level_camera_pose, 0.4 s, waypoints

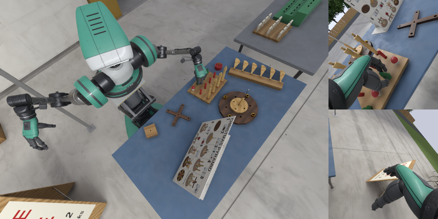R -692 670 235, 0 100 0, -4 0 -100, 96, tips 15 -12 123, 21 106 124, 4 106 125, -13 107 122, -28 104 102. L 133 928 711, -1 100 0, -34 0 94, 21, tips 15 -29 124, 24 -65 126, 6 -63 126, -10 -40 66, -21 -39 59. Base. Camera 1744, -12 88 46, 99 13 0
R327667309500600500496500400096t500500500i500500500m500500500r500500500l500500500 L533732428499600500466500594021t500500500i500500500m500500500r500500500l500500500 B500500500

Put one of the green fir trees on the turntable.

L533735428499600500466500594001t500497499i500505499m500505498
